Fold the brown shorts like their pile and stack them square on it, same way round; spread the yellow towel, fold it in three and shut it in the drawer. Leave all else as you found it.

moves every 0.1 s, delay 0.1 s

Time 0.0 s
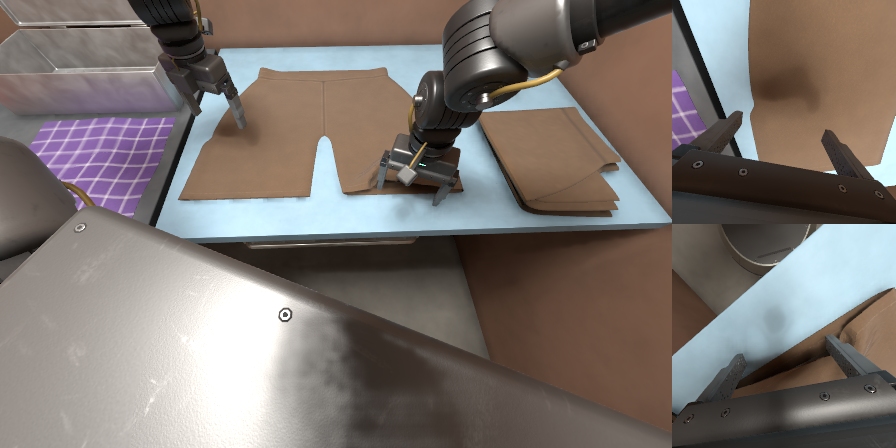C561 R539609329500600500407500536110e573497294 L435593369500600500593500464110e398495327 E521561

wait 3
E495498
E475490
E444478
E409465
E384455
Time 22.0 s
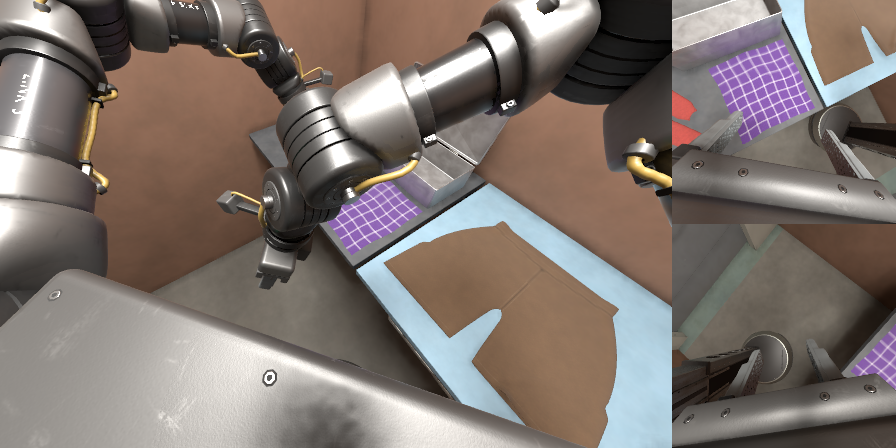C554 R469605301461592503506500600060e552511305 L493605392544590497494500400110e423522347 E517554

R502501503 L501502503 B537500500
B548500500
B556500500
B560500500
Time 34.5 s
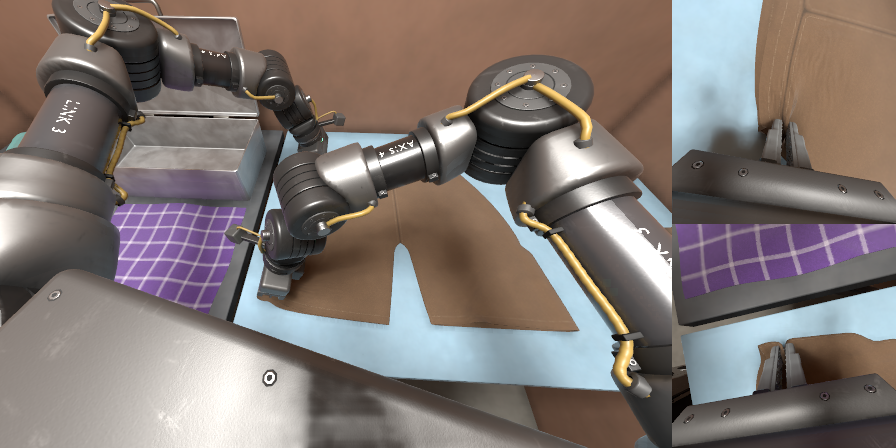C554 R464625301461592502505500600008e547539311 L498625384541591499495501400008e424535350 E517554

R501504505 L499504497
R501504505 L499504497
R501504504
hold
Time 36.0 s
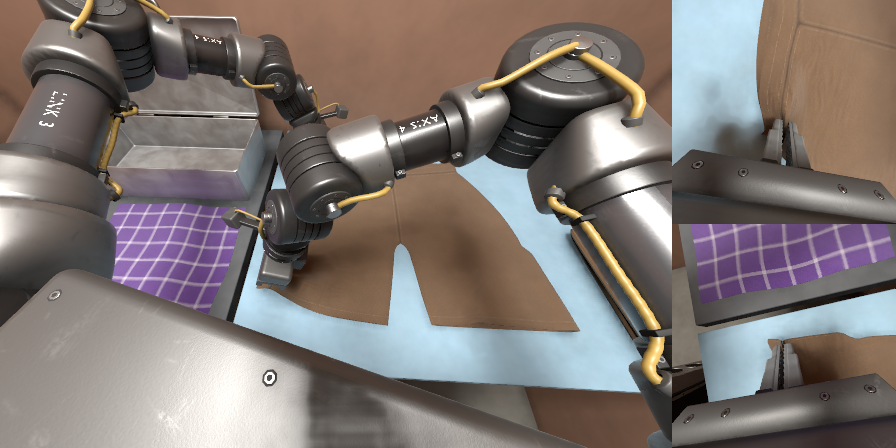C554 R466614302459591502505500600004e551533311 L499618382538592499495501400007e424531348 E517554

R509466500500500502500 L506480500501500503500
R511466499500500502500 L507480499501500503500e512482496
R513467499500500502500 L508479499501500503500
R515468499500500503500 L509480499500500503500
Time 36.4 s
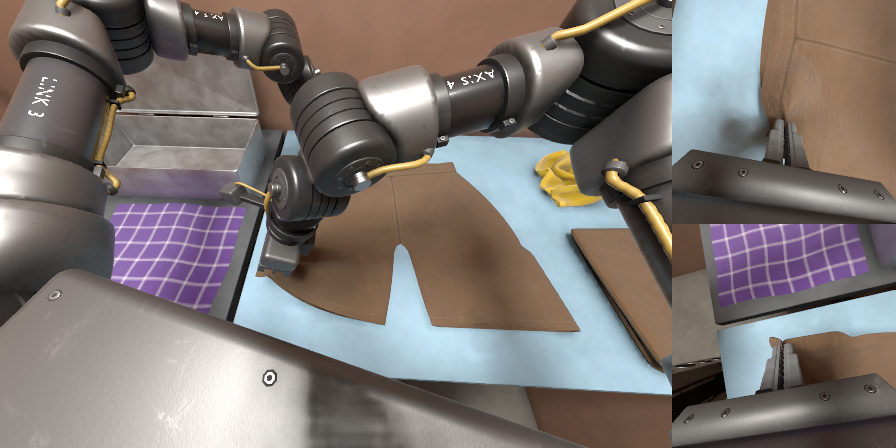C554 R470600301457590502505500600004e558524309 L501610382535594500495502400004e427524347 E517554

R516467499 L510480500500500503500
R518469499500500502500 L511481500501500503500
R520470499500500502500 L512482499
R522472498500500502500e530482490 L513482499502500502500
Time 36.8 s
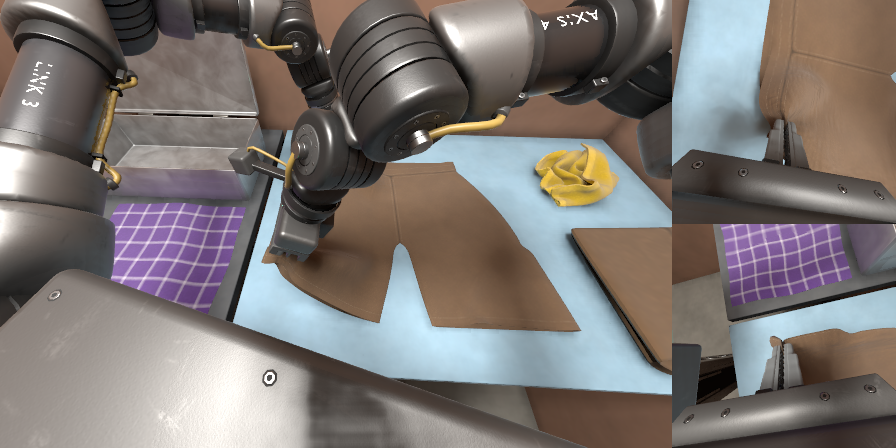C554 R477587301454589503505500600004e568516306 L505602381531595501495502400004e433518346 E517554

R523473498500500502500 L515484499501500503500
R525473498500500502500 L516484499501500503500
R527474498500500502500 L516485500501500503500
R528476499500500502500 L517485499501500502500
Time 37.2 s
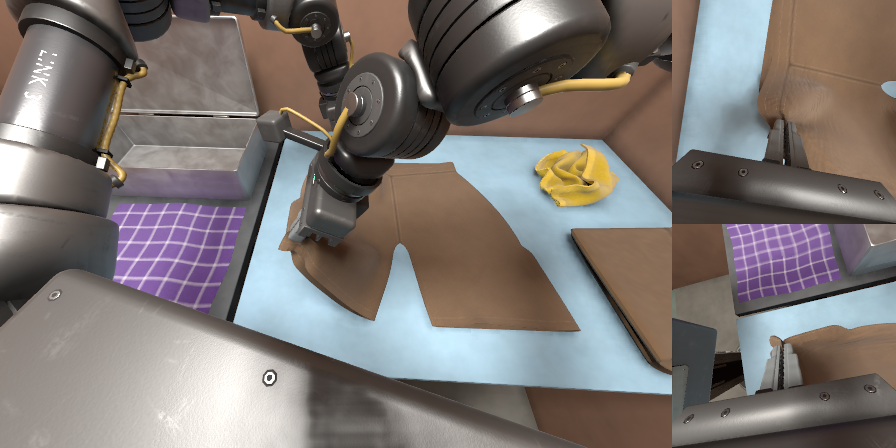C554 R486575300451587503505500600004e581510302 L511595381527596502495504400004e440514344 E517554

R529478499500500502500 L518486499501500502500
R530479498500499502500 L519487499501500502500
R531481498500499502500 L519488499501500503500
R533482498500500502500 L520489499501499503500
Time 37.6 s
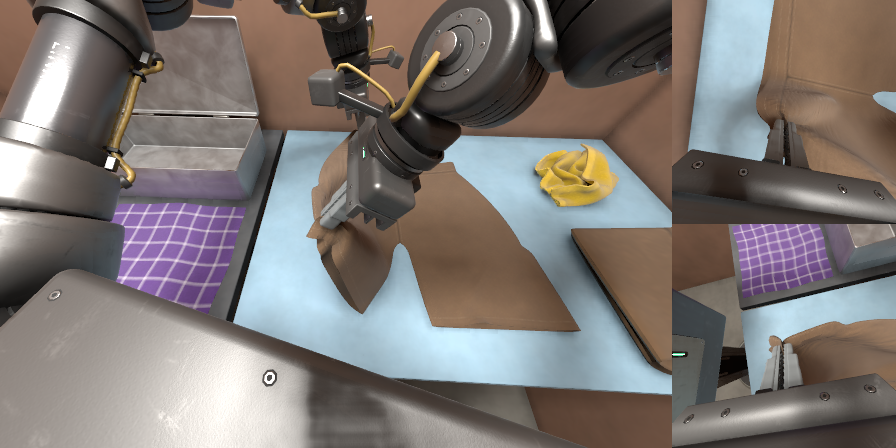C554 R498566300448586503505499600004e595507296 L519590381524597503495505400004e449510342 E517554

R534483498500500502500 L520490499501500503500
R534485498500500502500 L521491498501500503500
R535487498499500502500 L521492499502500502500
R536489498499500502500e536504475 L521493499502500502500
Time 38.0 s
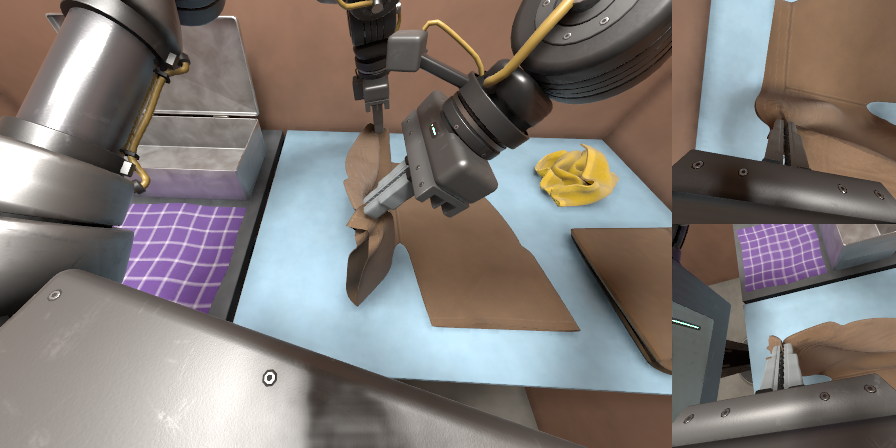C554 R512560299446584503505499600004e611507288 L527586380520598504495505400004e461508339 E517554

R536490498500500502500 L522494499501500502500
R536492498 L523495498501500503500
R538494498500500502500 L523496498501500503500
R538496498500500502500 L522498499501499503500
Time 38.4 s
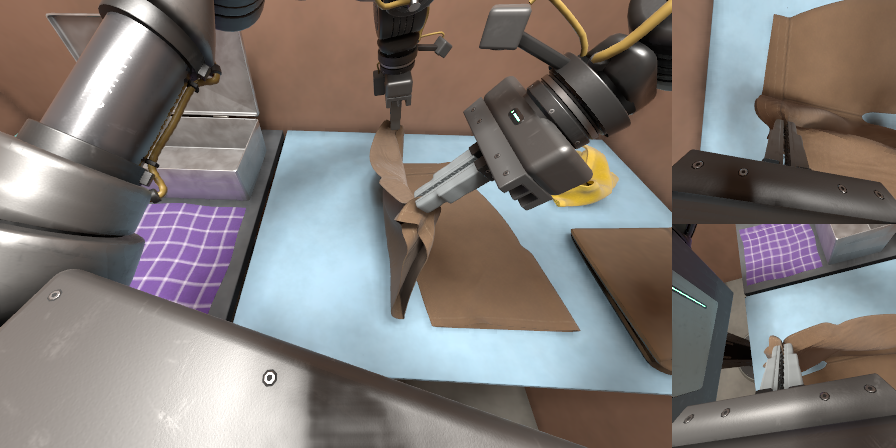C554 R527556298444582503505500600004e625510277 L536583380517598506495507400004e473509335 E517554

R535498498500500502500 L521499500501499502500
R522499499 L514499500
L505499500
R499499500
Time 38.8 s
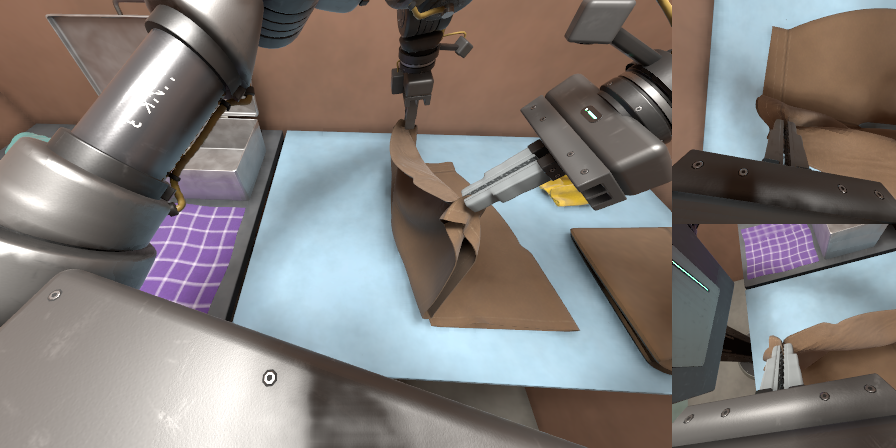C554 R539555298441581503505500600004e635515268 L543583380514599507495508400004e484511330 E517554

hold
hold
hold
hold
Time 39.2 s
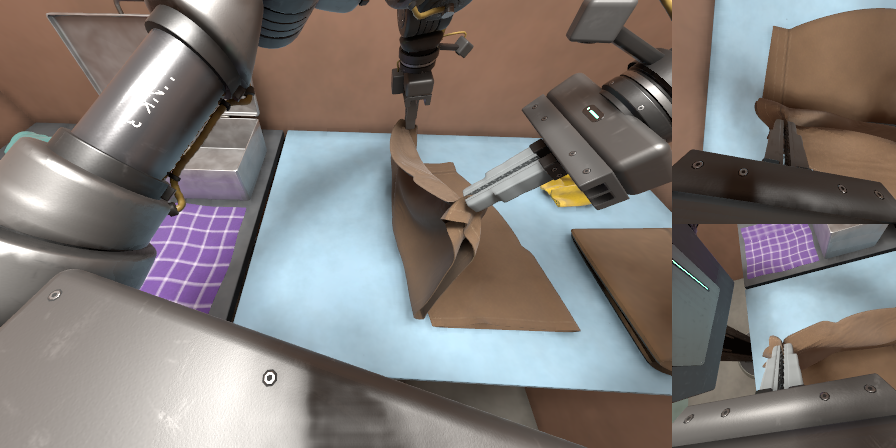C554 R539555298442581503505500600004e636514267 L543583380514599507495508400004e485511330 E517554

R501500500 L501499499
hold
hold
L501500500
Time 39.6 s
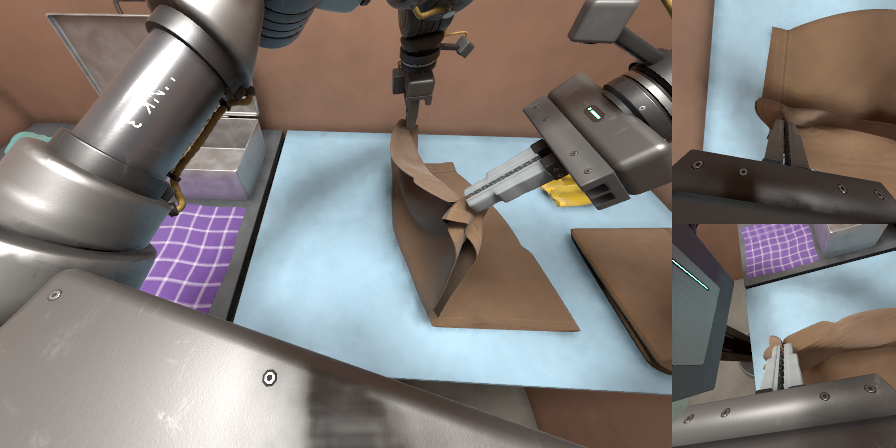C554 R539555298442581503505500600004e636515267 L543583379514599507495508400004e485511330 E517554

hold
L500500500
hold
hold
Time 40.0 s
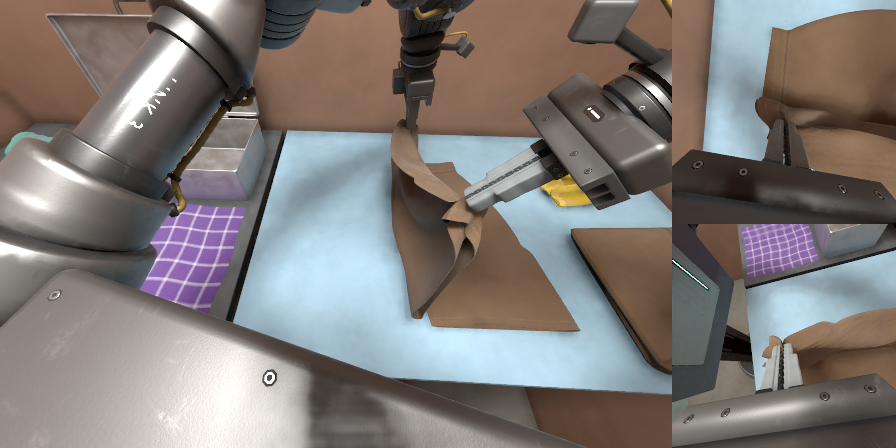C554 R539555298442581503505500600004e636515267 L543583379514599507495508400004e485512330 E517554

hold
hold
hold
hold
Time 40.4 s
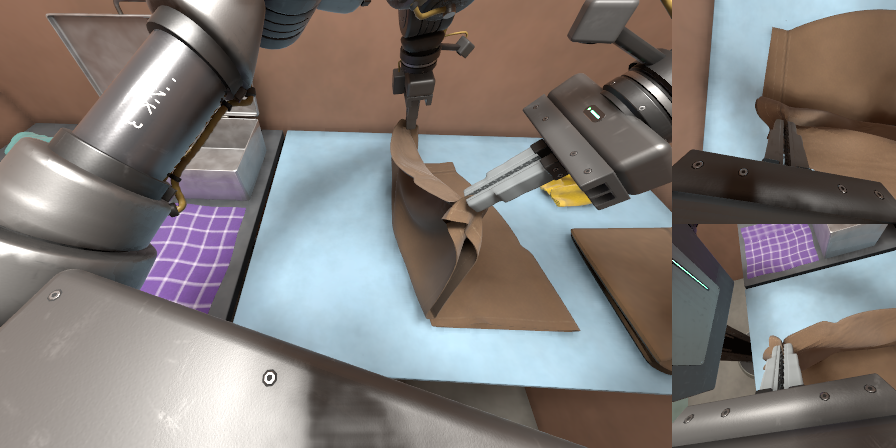C554 R539555298442581503505500600004e636515267 L543583379514599507495508400004e485512330 E517554

hold
hold
hold
hold
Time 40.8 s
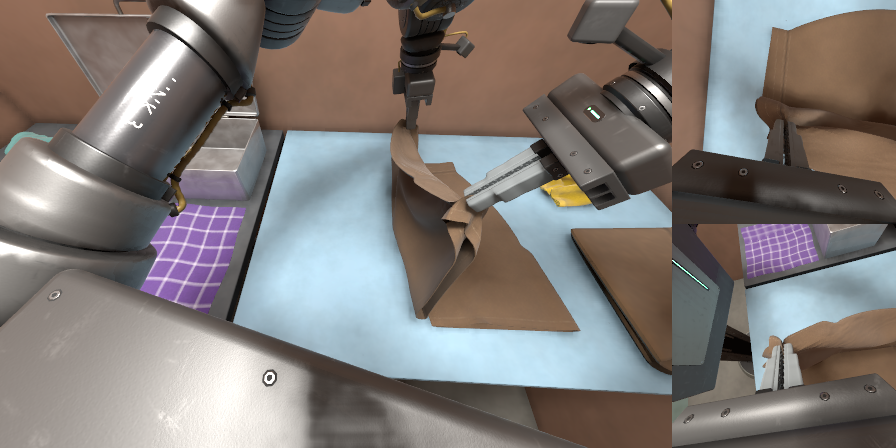C554 R539555298442581503505500600004e636515267 L543583379514599507495508400004e485512330 E517554

hold
L499499500
B500500499
R499500500 L498500500 B500500497
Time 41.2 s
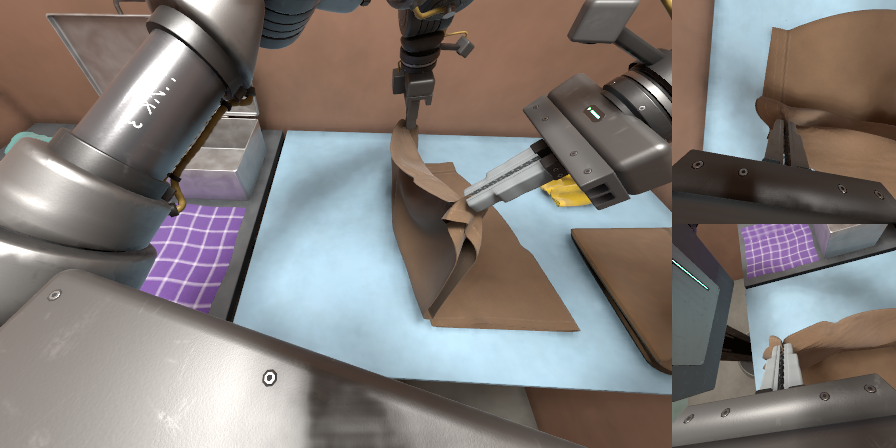C554 R539555298442581503505500600004e636515267 L543583379514599507495508400004e485512330 E517554

R499500500500499500500 L498500500 B500500495
R498499500 L497500501 B500500494
R498499500 L496499502500499501500 B500500493
R497499501500499500500 L494499502 B500500492
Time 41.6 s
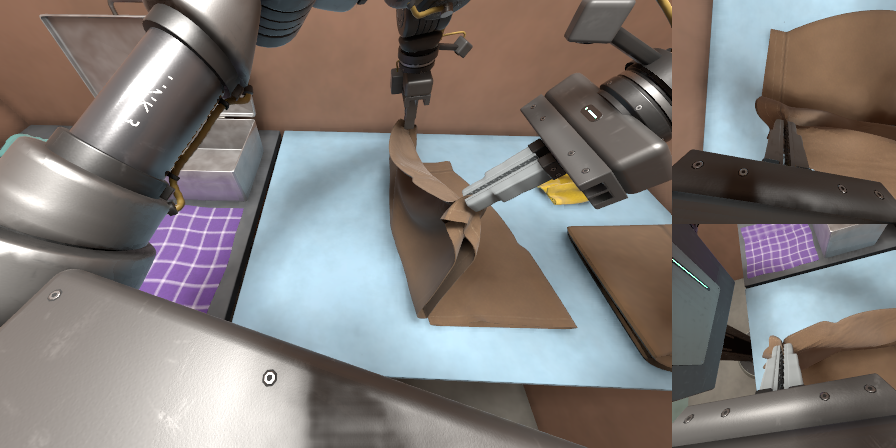C554 R539555298442581503504500600004e635514268 L542583380514599507496508400004e484511330 E517554

R496500502 L493499502500499500500 B500500491
R496500502500498500500 L491500502500498500500 B500500490
R495500503 L490500503500498500500e489495503 B500500489
R494499503500498500500 L488500503500498500500e487493503 B500500487
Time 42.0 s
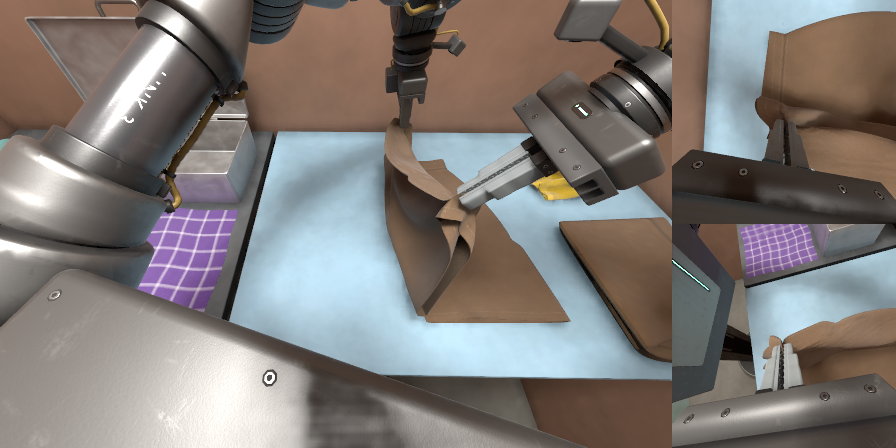C554 R537555299442581501502500600004e634514270 L539583381513599507498507400004e482511331 E517554

R494500502500498500500 L487499503500498500500 B500500486
R493500502500497500500 L486500502500497500500 B500500485
R492499504500497500500 L485499503500497500500 B500500484
R491499504500497500500 L483500504500497500500 B500500483
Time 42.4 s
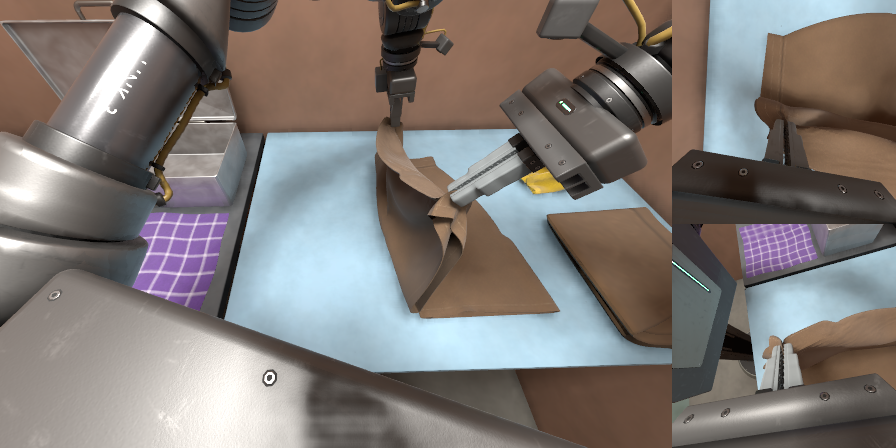C554 R535555300442581499499500600004e632514273 L534583382513599508501507400004e477508333 E517554

R491500504500497500500 L482499504500497500500 B500500483
R491500504500497500500 L481500504500497500500 B500500482
R490500504500497500500 L480499503500497500500 B500500480
R490500504501497500500 L479500503500496500500 B500500479
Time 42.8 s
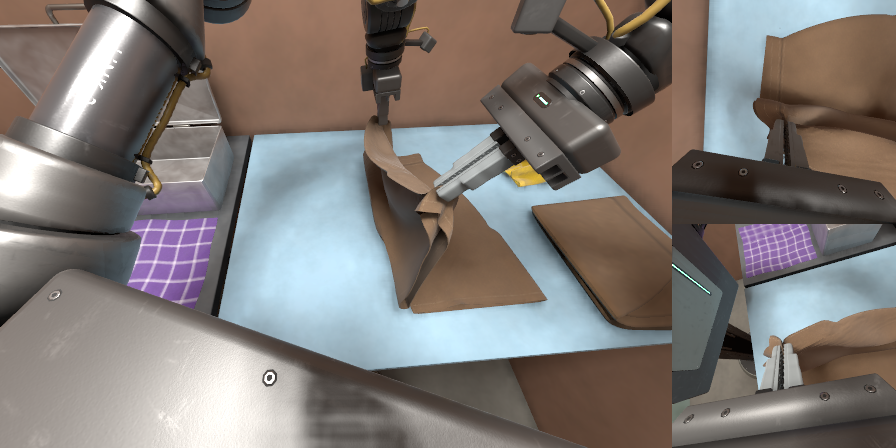C554 R531555302442581496494500600004e628513277 L527583384513599508505507400004e470507335 E517554

R489499504501496501500e490495507 L478499503500496500500 B500500479
R488499504500496500500 L476500503500496500500 B500500478
R487500504500496500500 L475500503500496500500 B500500477
R487500504500496500500 L474500503500496500500 B500500477
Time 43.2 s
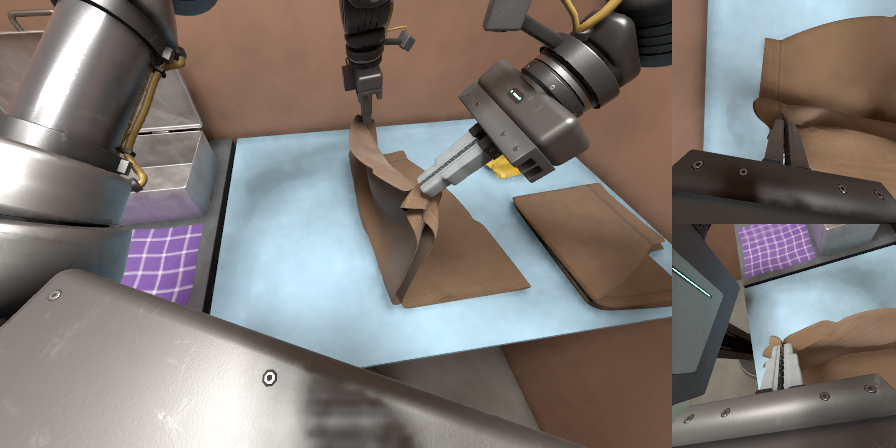C554 R526555304442581494489500599004e624512280 L517583385513599509511507401004e460506337 E517554

R487500504500495500500 L474499503500495500500 B500500477
R487499504500495500500 L473499502500495500500 B500500476
R486500504500495500500 L472499501500495500500 B500500475
R485499504500495500500 L472500501500495501500 B500500475
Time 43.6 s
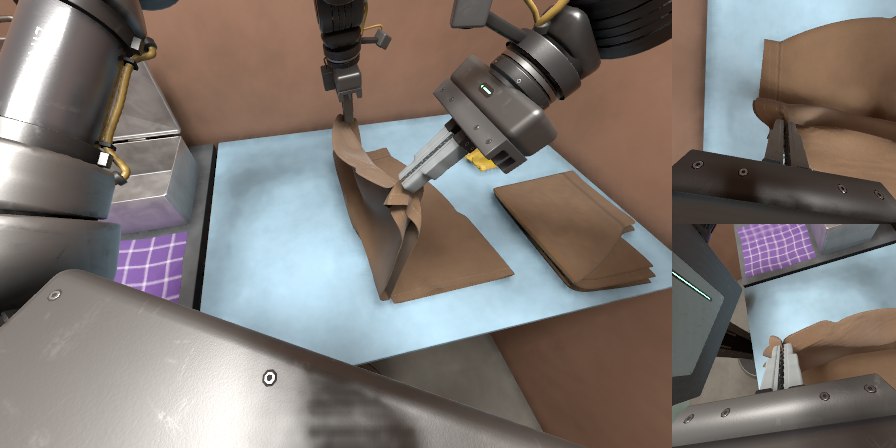C554 R521555305443581490482500598004e619511285 L506583386512599509518507402004e450505339 E517554

R485500503500495500500 L472500501500495501500e476497499 B500500475
R485499503500495500500 L471500500500495500500e474495498 B500500475
R485499503500495501500 L470499500500495500500 B500500474
R484499503500495500500 L470499499500495500500 B500500474
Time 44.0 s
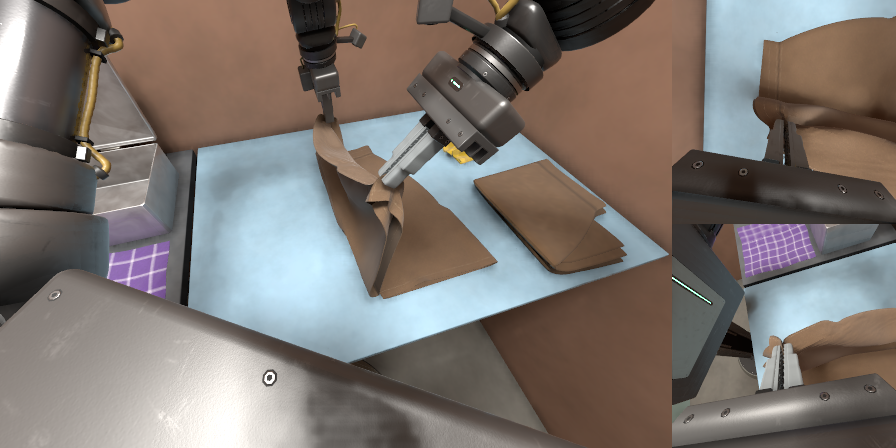C554 R515555307443581485475500597004e612510289 L495583386511599510525507403004e440504339 E517554

R484500503500495500500 L470500498500495500500 B500500474
R484500502500495500500 L470500498500495500500 B500500475
R484500502500495500500 L469499498500495500500 B500500474
R484500501501495500500 L470499497500495500500 B500500474
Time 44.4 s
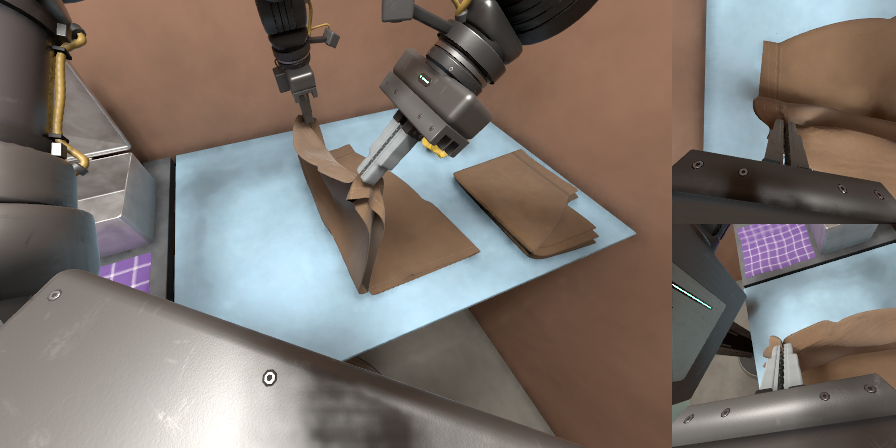C554 R508555308445581481467500595004e604508292 L481583386510599511533507406004e427503338 E517554

R484499501501495500500 L470499496500495500500 B500500474
R485499501500495501500 L471500495500495501500 B500500476
R485500501500495500500 L470500495500495501500e475498491 B500500476
R484500501500495500500 L470500495500495500500 B500500476
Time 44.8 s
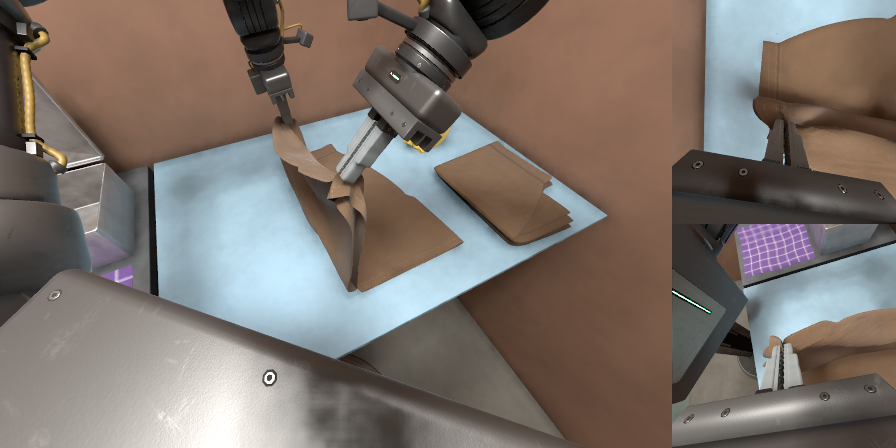C554 R502555309446581477461500592004e598507296 L470583384509599512538508408004e417504336 E517554

R484500500500495500500 L472500494500495500500 B500500477
R485500500500495500500 L473499494500495500500 B500500477
R486500500500495500500 L473499493500495500500 B500500477
R486499499500496500500 L474500493500495500500 B500500479
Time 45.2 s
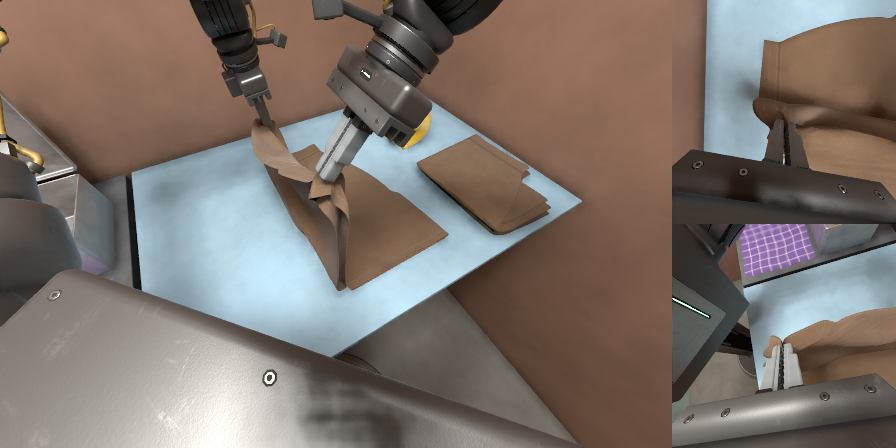C554 R496555309448581474455500589004e591506298 L459583382509599513545507411004e407504332 E517554

R486499499500496500500 L474500493500495501500 B500500479
R486500499500496500500 L475500493500496501500 B500500480
R487500499500496500500 L477499493500496500500 B500500480
R488500499500496500500 L477499493500496500500e481501489 B500500482
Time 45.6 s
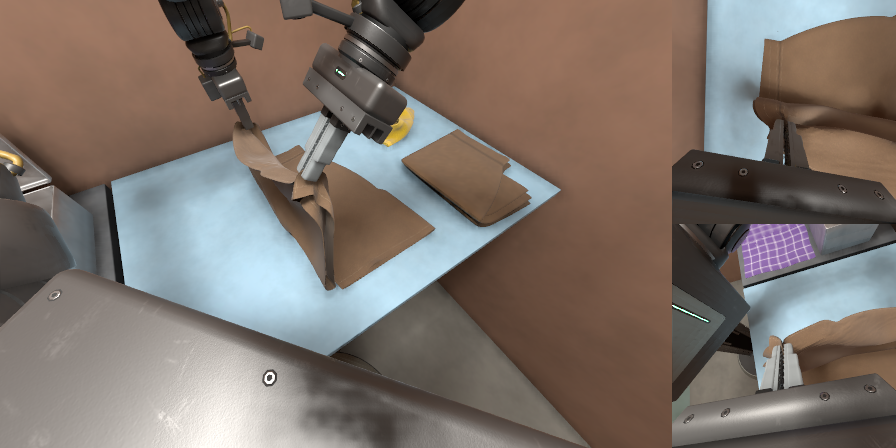C554 R490555309450581470449500586004e584505299 L448583379507599513551508414004e398505329 E517554

R488499498500496500500 L478500492500496500500e482500489 B500500483
R489499498500496501500 L480500492500496500500 B500500484
R489499498500496501500 L481500493500496500500 B500500484
R490500498500497500500 L482499493500497500500 B500500485
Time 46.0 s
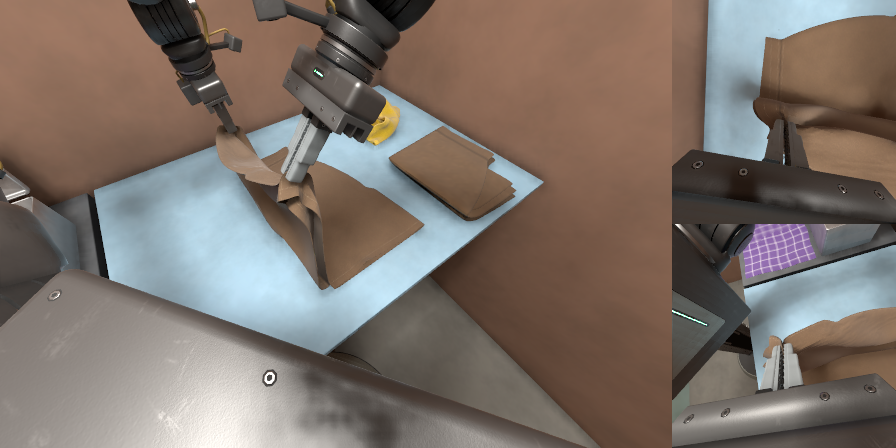C554 R485555308451581468445500583004e578504300 L440583376507599514556507417004e391506325 E517554

R491500498500497500500 L483499493500497501500 B500500487
R491500498500497500500 L484500493500497501500 B500500488
R492500498500497500500 L485500493500497500500 B500500489
R493500499500497500500 L486499494500497500500 B500500490
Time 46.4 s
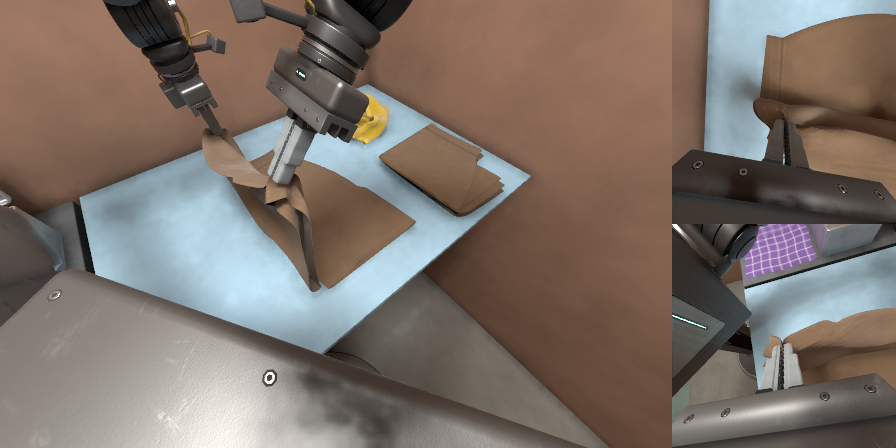C554 R481555308453581465441500581004e574504300 L433583374506599514559508420004e385508321 E517554

R494499499 L488500495500498500500 B500500492
R494499498500498500500 L490500495500498500500 B500500493
R494500498 L491499495 B500500494
R495500499500498500500 L492499496500498500500 B500500495
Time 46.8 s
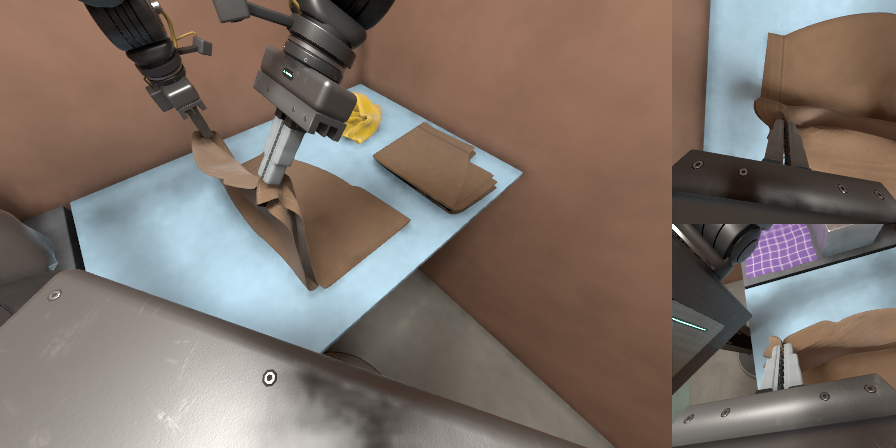C554 R478555307454581464438500579004e570503300 L428583371506599514562507422004e381509319 E517554

R497500499 L494500497
R497500499 L495500497 B500500498
R497500498500499500500 L494499496500499500500
R496499497 L493499495 B501500500
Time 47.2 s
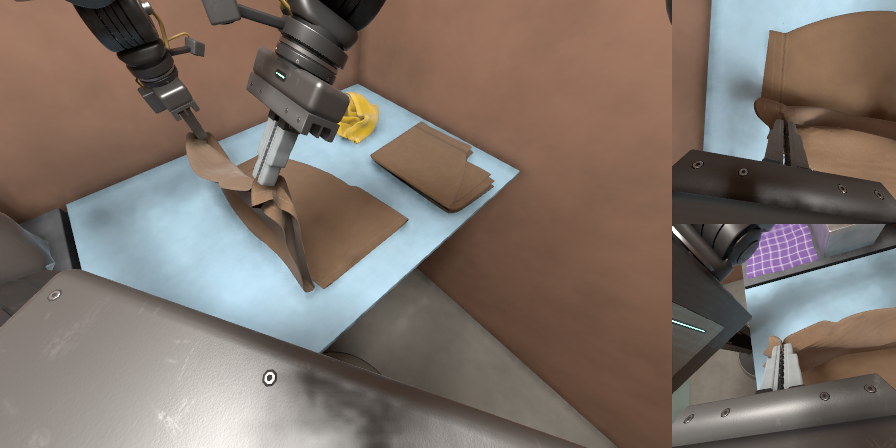C554 R477556307455581463437500578004e568503300 L425583370506599514563507423004e379510317 E517554

R496499495500499500500 L494499494 B504500501
R497499493 L496500493 B506500500
R498500493 L498500492 B509500500
R498500491 L498500490e494500493 B511500500
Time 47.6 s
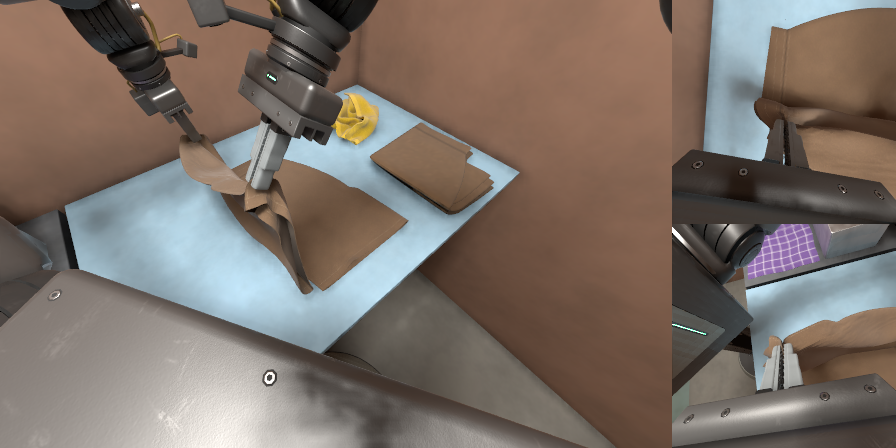C554 R475555305455581462436500577004e567503300 L423583368506599514564507423004e376511315 E517554

R497500488 L497499488e493500491 B513500500
R496500486 L496500487 B513500500
R496500485 L495500485 B514500500
R495499484 L495500484 B516500500
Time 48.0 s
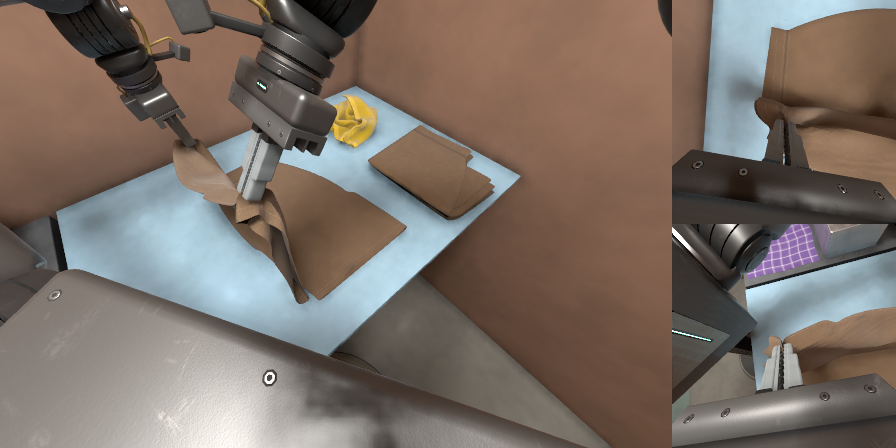C554 R474555300455581462436500577004e567503299 L421583363506599514564507423004e373512312 E517554

R496499484 L496500484 B516500500
R496500485 L496500485500499501500 B516500500
R496500485 L495499485 B515500500
R496499485 L495499485500500500500e492502490 B515500500
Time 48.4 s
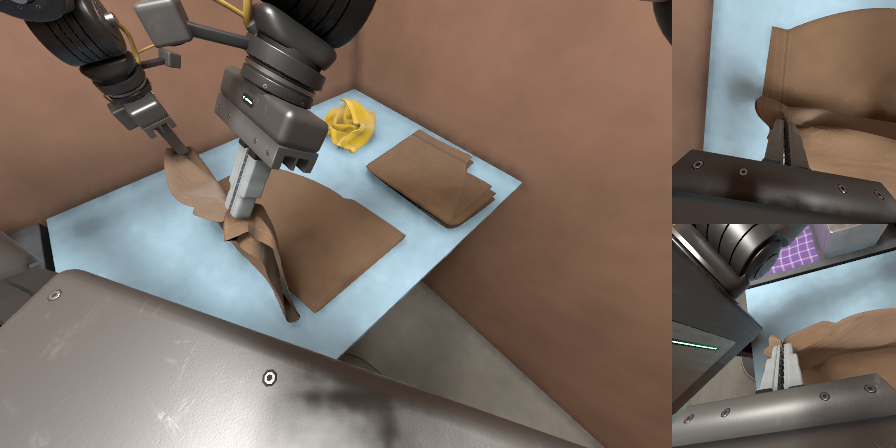C554 R472555293455581462436500577004e567504300 L419583356505599514564508424004e369514308 E517554

R496499486 L496500486e493500490 B513500500
R496500487 L497499488e494499491 B512500500
R497500490 L497499490e495500493 B510500499
R498500492 L498500492e496500494 B508500499
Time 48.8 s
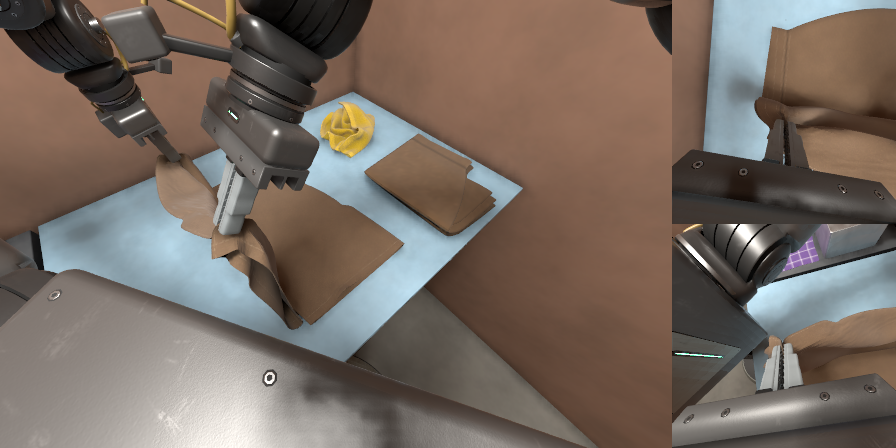C554 R470555288455581462436500577004e566505300 L418583351506599514564507423004e366515304 E517554

R499500494 L499500494 B505500500
hold
R500499498
hold
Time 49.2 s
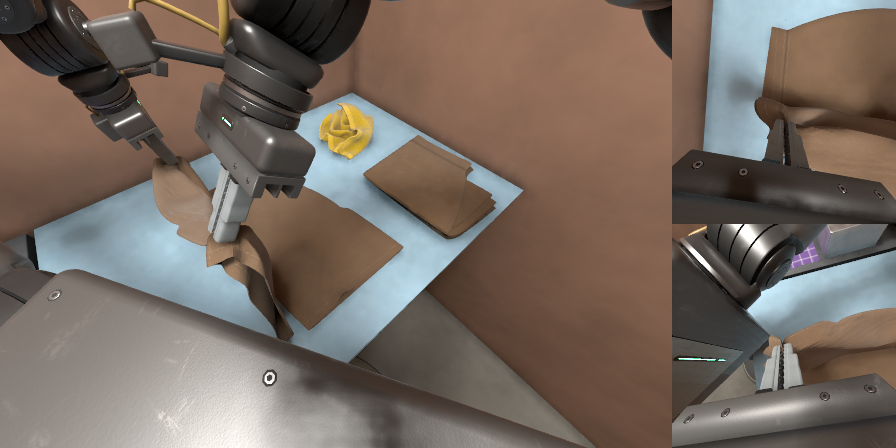C554 R470555286455581462436500577004e566505301 L417583349506599514564507423004e365515303 E517554

hold
hold
hold
hold
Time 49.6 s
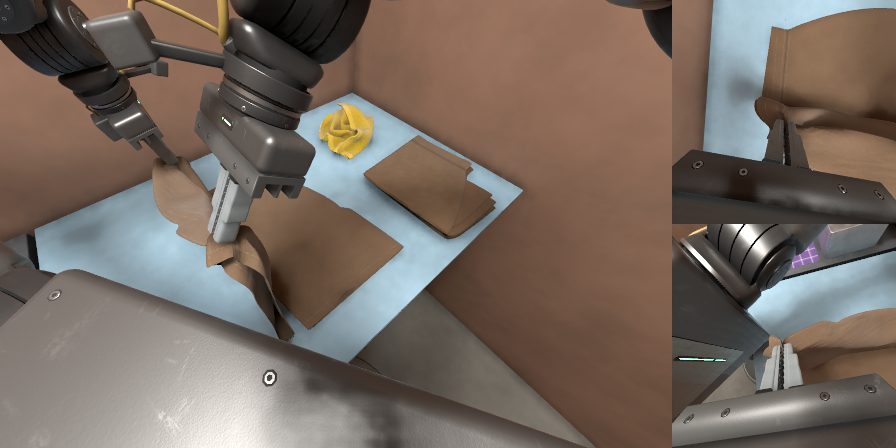C554 R470555286455581462436500577004e566505301 L417583349506599514564507423004e365515303 E517554

hold
hold
hold
hold
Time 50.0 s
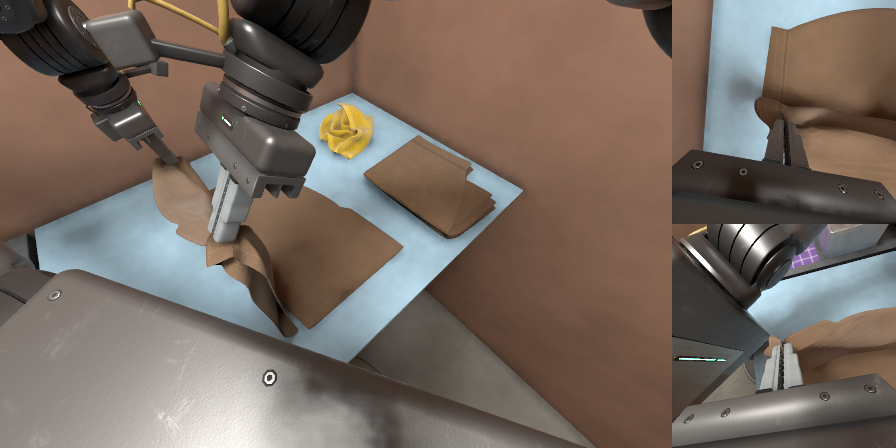C554 R470555286455581462436500577004e566505301 L417583349506599514564507423004e365515303 E517554

hold
hold
hold
hold
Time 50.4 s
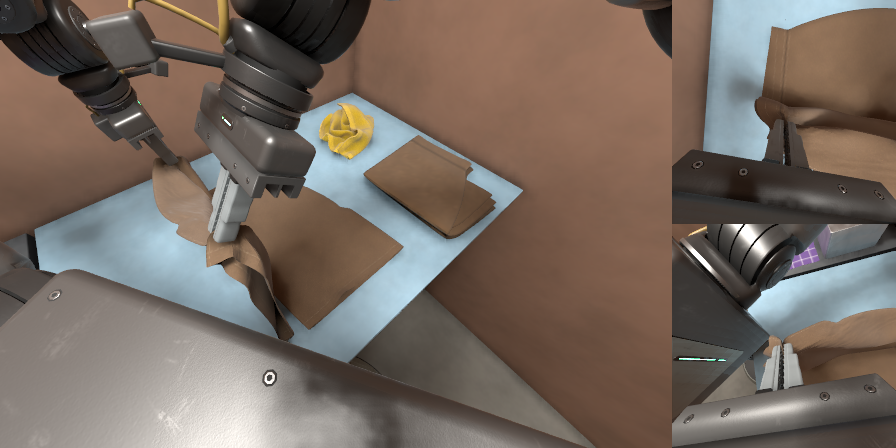C554 R470555286455581462436500577004e566505301 L417583349506599514564507423004e365515303 E517554

R511501509499500502500 L506500505499500502500
R521502518498501503500 L513501511498500504500
R529503523496501504500 L518501515497500505500
R530504523496500505500 L519502515497500505500
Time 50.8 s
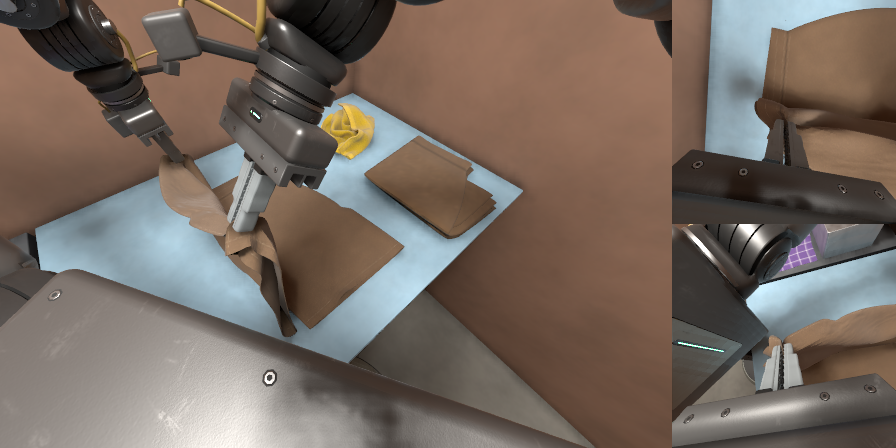C554 R476556292452578460437500577004e574508302 L421583353501599511564508423004e372509309 E517554

R527506522497500504500 L517503513498500505500
R525507521497500504500 L515505512498500505500
R525509521497500504500 L514506512498499505500
R526510522496500504500 L515506513497499505500
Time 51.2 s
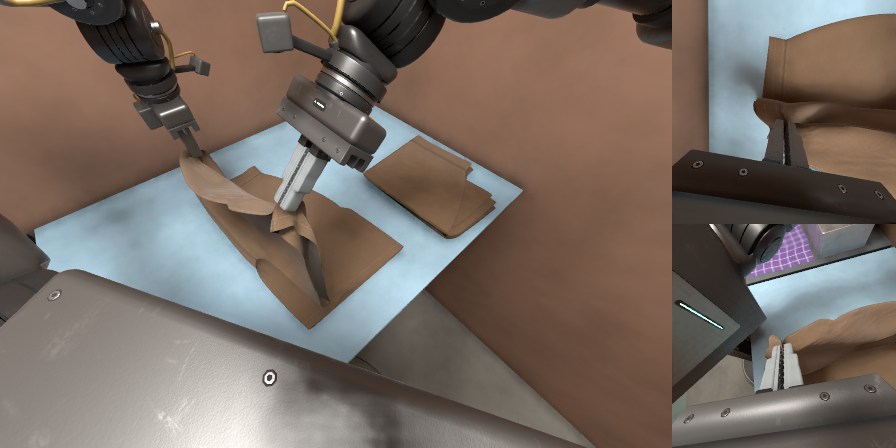C554 R486558300448574457437500577004e583512303 L427585357495600508563510423004e381505316 E517554

R526512522496500504500 L516507514497500505500
R525513521496500504500 L515507513497500505500e533492519
R523515519497500504500 L514508512498499505500
R522515519497500504500 L513509511498499505500
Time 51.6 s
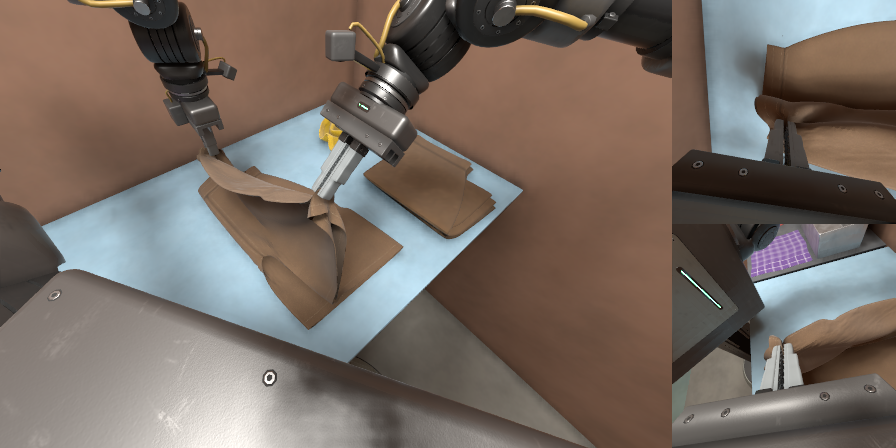C554 R496564309443568453437500577004e591518303 L433588363487599504563511423004e393502324 E517554

R522517518497500504500 L513510511498499505500
R522518518497500504500 L513510511497500506500
R521519517497500504500 L513511511497500506500
R520519517496500504500 L512512510498499505500
